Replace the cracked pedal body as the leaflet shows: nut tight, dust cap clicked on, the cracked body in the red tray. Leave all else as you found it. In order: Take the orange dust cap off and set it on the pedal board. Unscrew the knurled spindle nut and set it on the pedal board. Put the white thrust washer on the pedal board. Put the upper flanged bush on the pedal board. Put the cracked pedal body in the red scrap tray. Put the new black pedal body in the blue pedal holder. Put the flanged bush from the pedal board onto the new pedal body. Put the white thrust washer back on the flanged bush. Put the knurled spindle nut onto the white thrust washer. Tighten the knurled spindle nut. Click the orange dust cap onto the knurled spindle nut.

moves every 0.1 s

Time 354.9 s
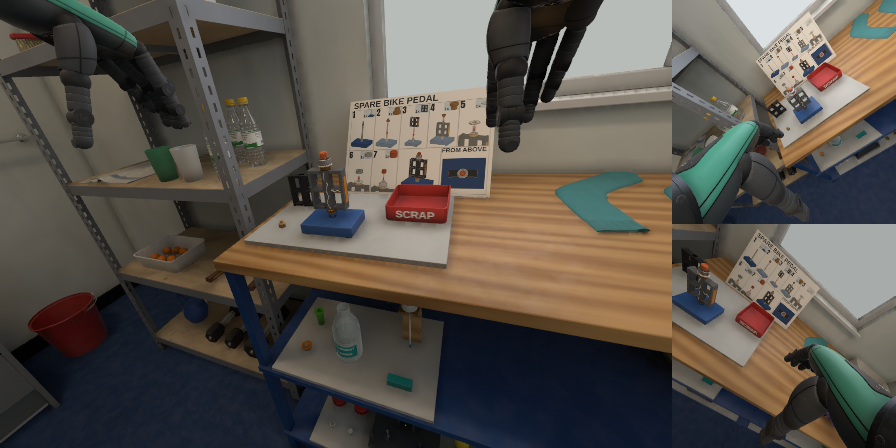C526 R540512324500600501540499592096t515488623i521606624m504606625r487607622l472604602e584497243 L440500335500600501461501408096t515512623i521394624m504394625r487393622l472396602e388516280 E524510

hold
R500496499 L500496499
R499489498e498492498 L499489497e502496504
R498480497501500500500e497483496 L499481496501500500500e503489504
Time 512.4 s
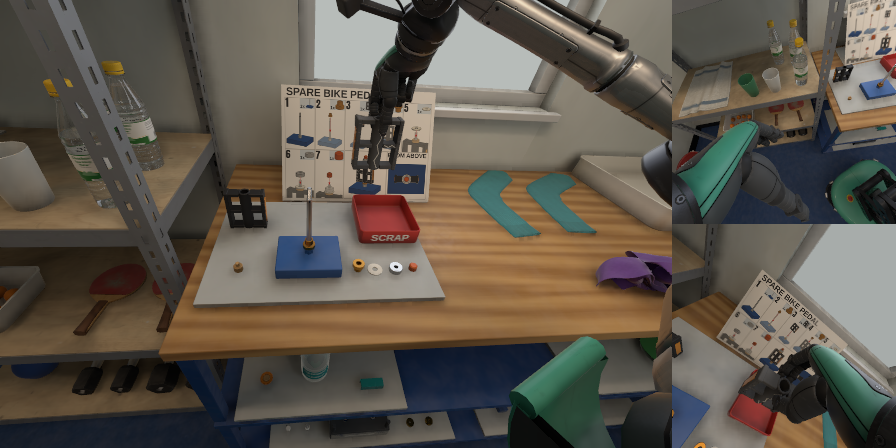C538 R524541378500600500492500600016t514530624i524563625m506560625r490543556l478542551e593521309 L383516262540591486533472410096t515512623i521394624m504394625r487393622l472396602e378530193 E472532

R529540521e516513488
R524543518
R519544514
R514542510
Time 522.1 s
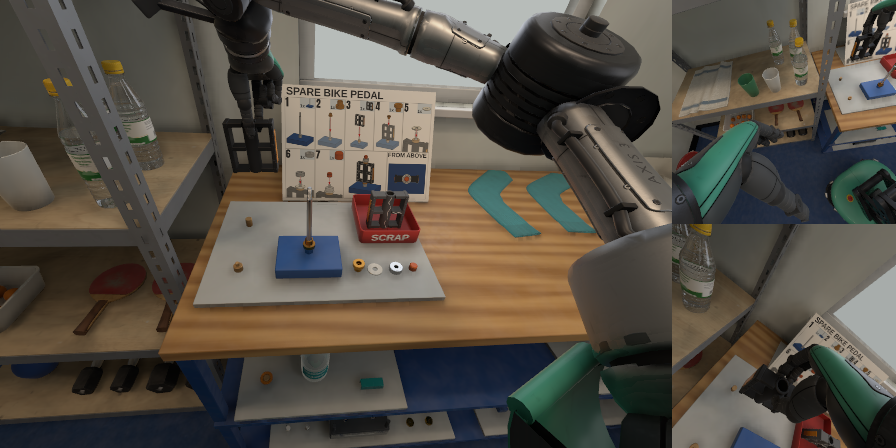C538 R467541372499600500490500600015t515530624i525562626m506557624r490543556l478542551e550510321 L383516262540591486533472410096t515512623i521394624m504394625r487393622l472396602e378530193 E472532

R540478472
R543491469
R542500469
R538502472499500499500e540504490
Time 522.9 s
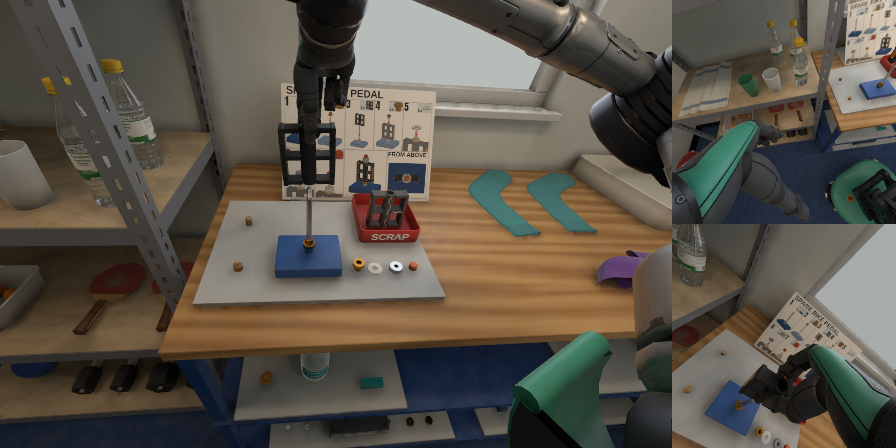C538 R492537354500600500491500600015t515530624i525562626m506557624r490543556l478542551e577511315 L383516262540591486533472410096t515512623i521394624m504394625r487393622l472396602e378530193 E472532

Ri497486495
hold
R500499500500499500500m500494498
hold
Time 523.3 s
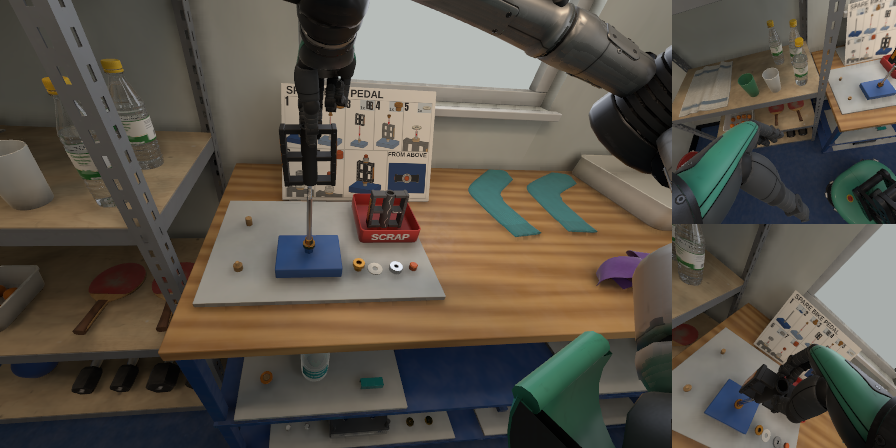C538 R492537354500600500491500600015t515530624i524562626m505557624r490543556l478542551e577511315 L383516262540591486533472410096t515512623i521394624m504394625r487393622l472396602e378530193 E472532

hold
hold
R501500499500500502500
R501501498501500504500
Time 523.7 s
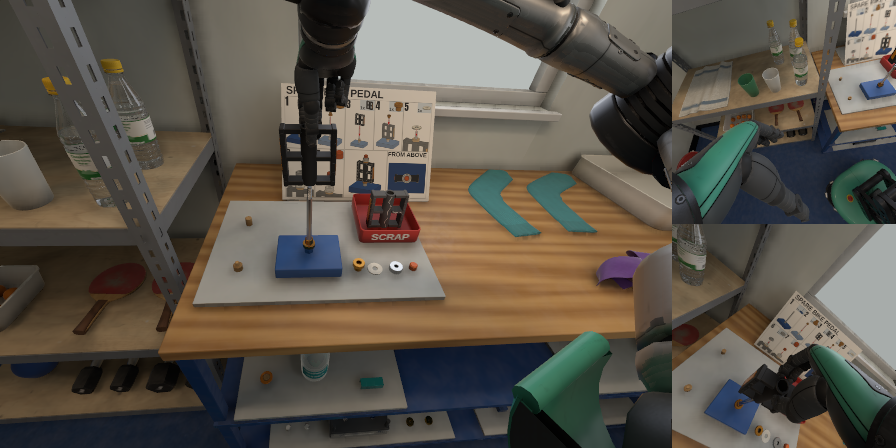C538 R492537354500600500490500600015t515530624i524562626m506557625r490543556l478542551e577511315 L383516262540591486533472410096t515512623i521394624m504394625r487393622l472396602e378530193 E472532

R501504499
R501508499
R501511500
R500512500
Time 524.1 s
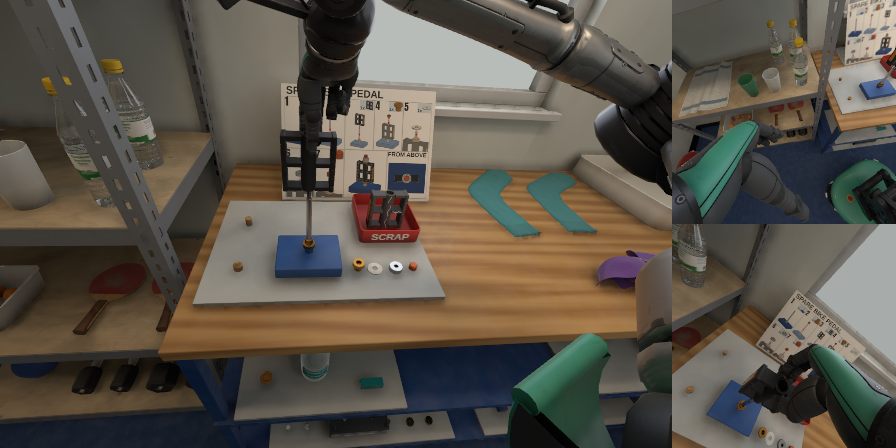C538 R493539353496600501490499600015t515530624i524562626m506557625r490543556l478542551e579513315 L383516262540591486533472410096t515512623i521394624m504394625r487393622l472396602e378530193 E472532

R500517500
R500523499
R500530499
R500533500500500501500e506510500
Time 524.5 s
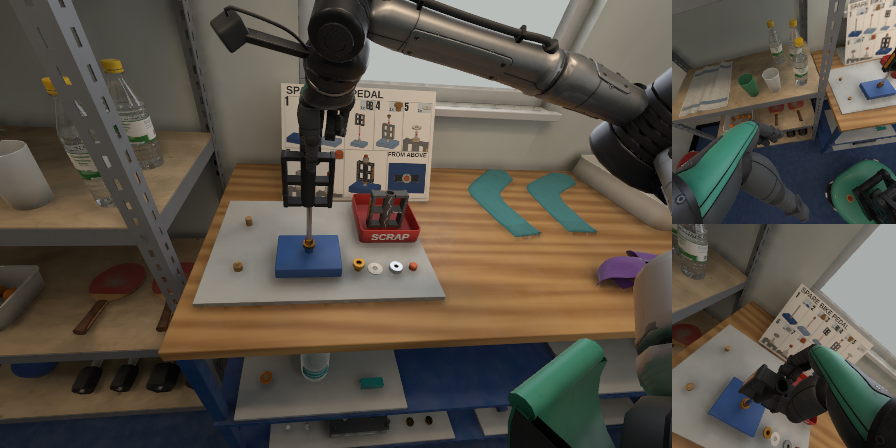C538 R492549353497600501490499600015t515530624i524562626m506557625r490543556l478542551e580517316 L383516262540591486533472410096t515512623i521394624m504394625r487393622l472396602e378530193 E472532

R500535500e505510500
R501534499e504509500
R501529499
R500520500
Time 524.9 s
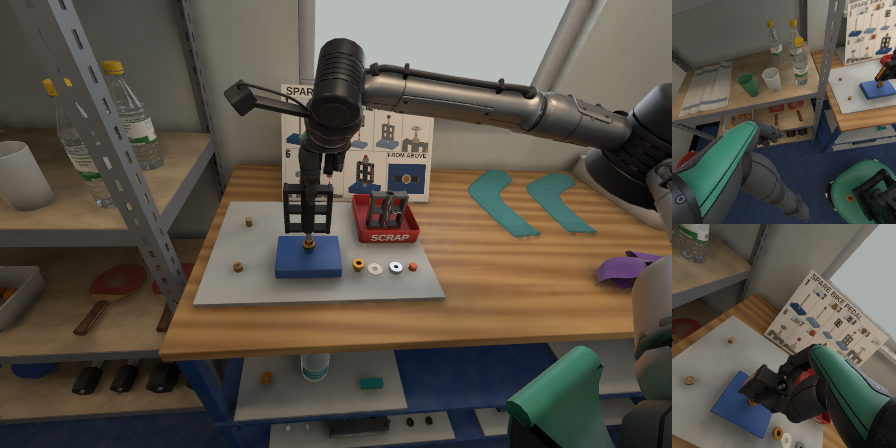C538 R492563354496600501490499600015t515530624i524562626m506557625r490543556l478542551e582521316 L383516262540591486533472410096t515512623i521394624m504394625r487393622l472396602e378531193 E472532

R500512500500501500500
R500504499500502500500
R500499499500501500500
R500499500500499500500
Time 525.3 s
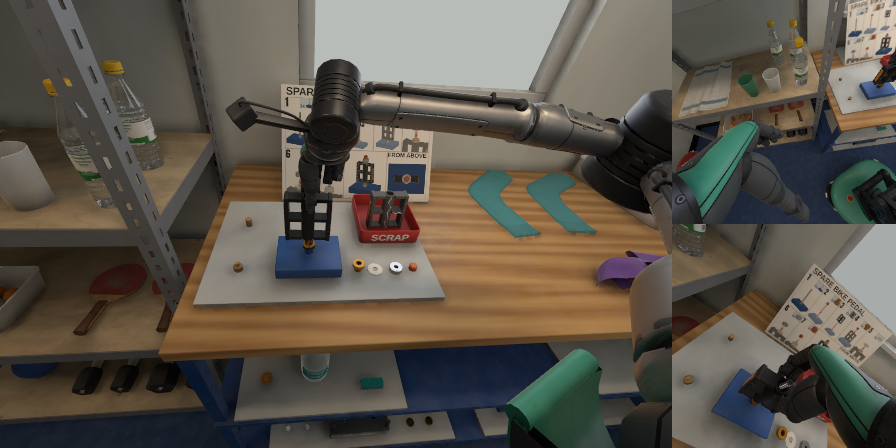C538 R492567353496600501492499600015t515530624i524562626m506557625r490543556l478542551e582522316 L383516262540591486533472410096t515512623i521394624m504394625r487393622l472396602e378530193 E472532

hold
hold
hold
Rt501519494i497485495
R502500500
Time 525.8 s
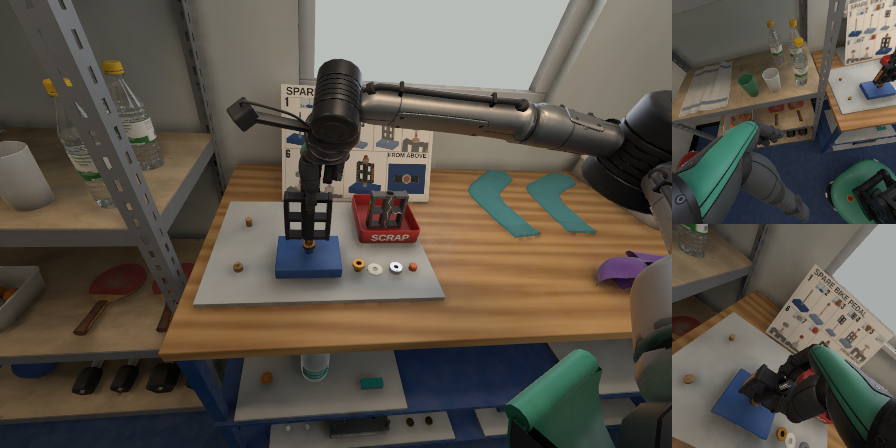C538 R492567354496600501491499600015t515530624i524562626m506557625r490543556l478542551e582522316 L383516262540591486533472410096t515512623i521394624m504394625r487393622l472396602e378531193 E472532

R503501501
R502503501
R501504500
R500505500
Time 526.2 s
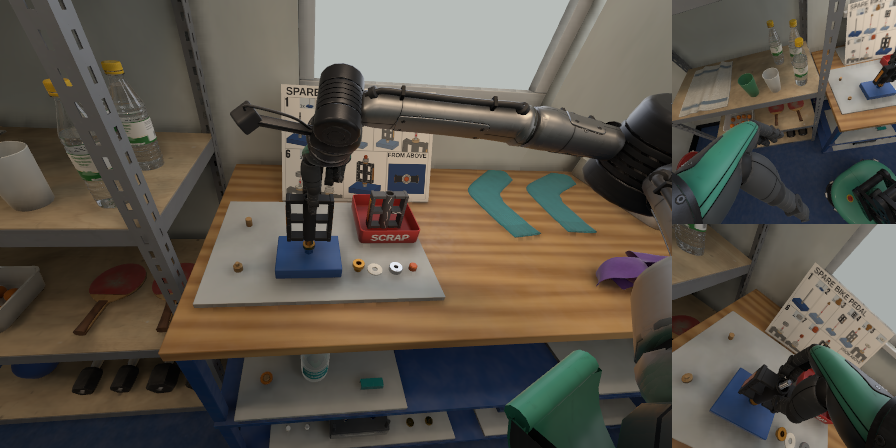C538 R493568354496600501491499600015t515530624i523562626m506557625r490543556l478542551e583523316 L383516262540591486533472410096t515512623i521394624m504394625r487393622l472396602e378531193 E472532

R500505500
R500504500
R500504499
R500505499
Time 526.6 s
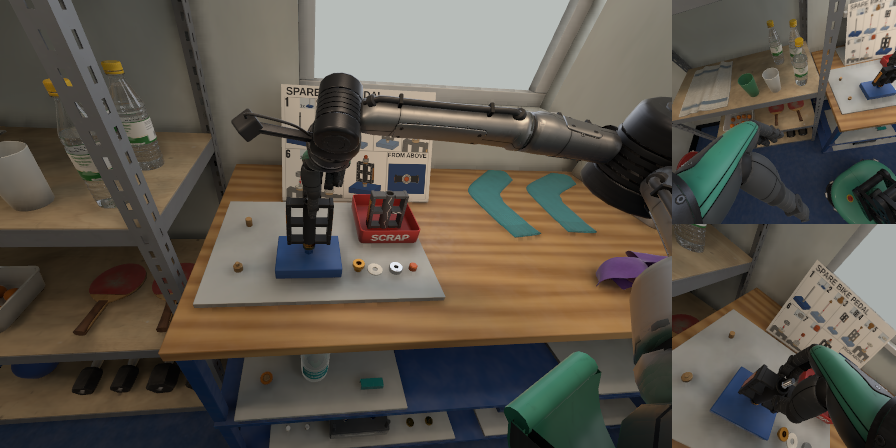C538 R493570354496600501491499600015t515530624i523562626m506557625r490543556l478542551e583523316 L383516262540591486533472410096t515512623i521394624m504394625r487393622l472396602e378530193 E472532

R500505500
R500505500
hold
R500499500
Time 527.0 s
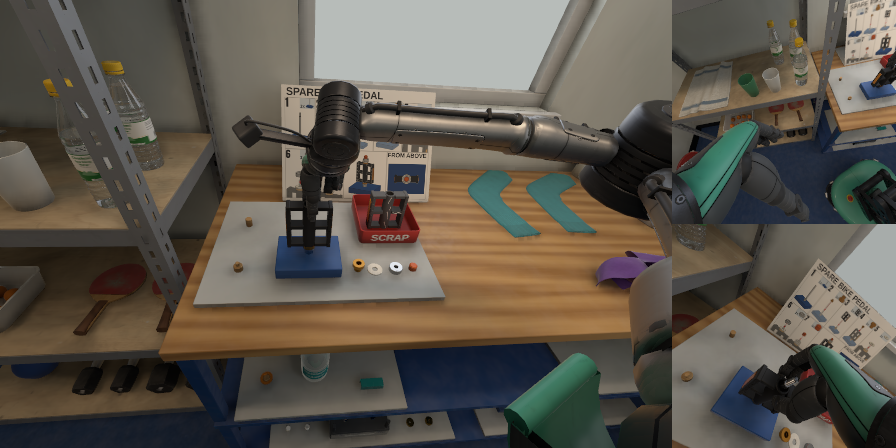C538 R493572354496600501491499600015t514530624i523562626m506557625r490543556l478542551e583524316 L383516262540591486533472410096t515512623i521394624m504394625r487393622l472396602e378531193 E472532

R501499500
hold
hold
hold
hold
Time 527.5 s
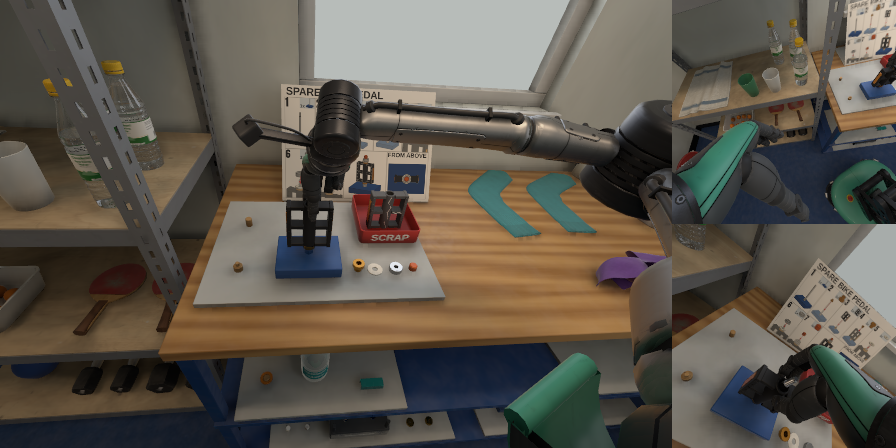C538 R493571354496600501491499600015t514530624i523562626m506557625r490543556l478542551e583524316 L383516262540591486533472410096t515512623i521394624m504394625r487393622l472396602e378531193 E472532

R500500500500499500500t502515496i498488496m500495498
R500500500500498500500t501506499i499495499m500498500
R500500500500499500500t500499500i500501500m500501500
R500500500500501500500i500501500
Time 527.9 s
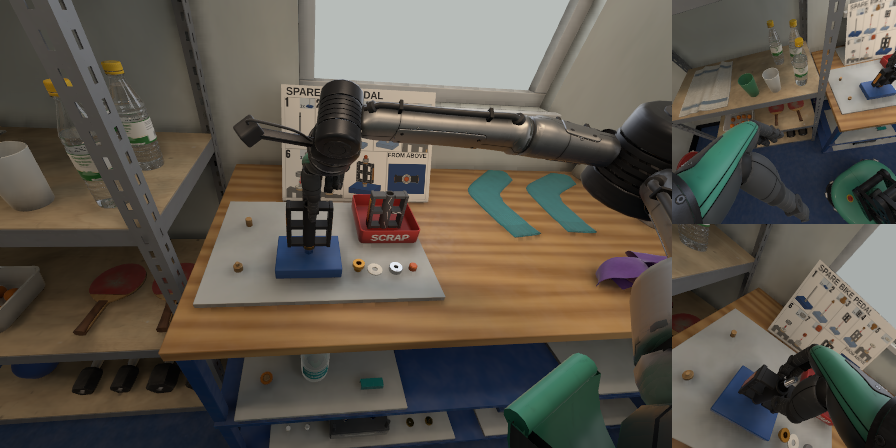C538 R493571354496600501489499599018t515528625i523564626m506558625r490543556l478542551e583524316 L383516262540591486533472410096t515512623i521394624m504394625r487393622l472396602e378531193 E472532

R500499500t500499500i500502500m500502500
R500497500t500498500i500502500m500503500
R501490500t500495500i500506500m500507500r500499501l500500501
R501482500t500491500i500509499m500513500r500498503l501498503
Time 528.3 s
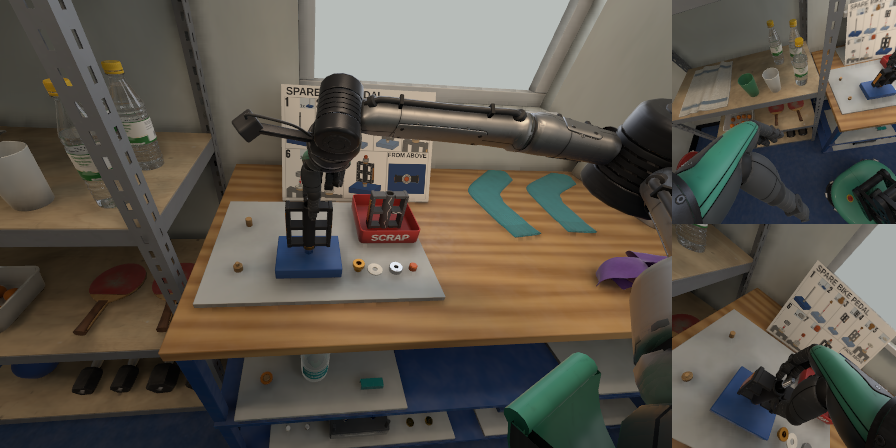C538 R493569354496600501490499600027t514524625i523568626m506564625r490543557l478542552e583524316 L383516262540591486533472410096t515512623i521394624m504394625r487393622l472396602e378530193 E472532

R500473500t500489500i500511499m500516500r500496504l501497504
R501468499t500494499m501511500r500498506l500499504
R507469498t501497500l500499503
R516475497
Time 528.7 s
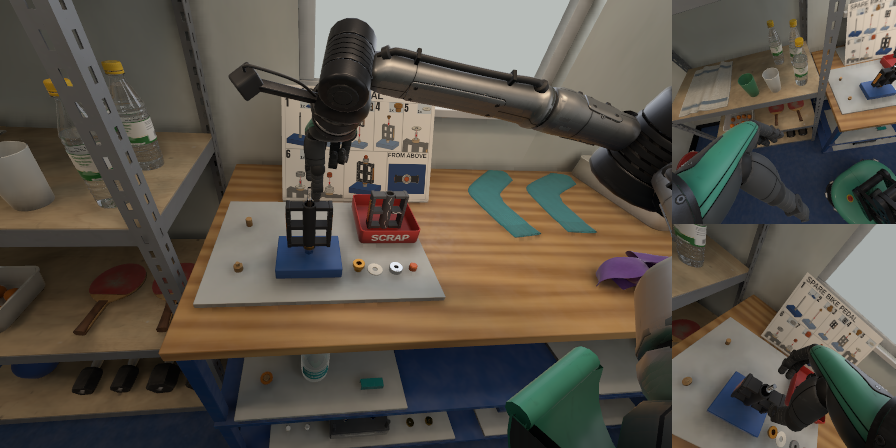C538 R495557354496600501490499600046t515516624i523577625m506577625r490540563l478539556e584521315 L383516262540591486533472410096t515512623i521394624m504394625r487393622l472396602e379530193 E472532

R530485494500500499500r500500502l501500502
R542496492r500500502
R547508492500500499500r500500502l500500502
R543520492r500500502
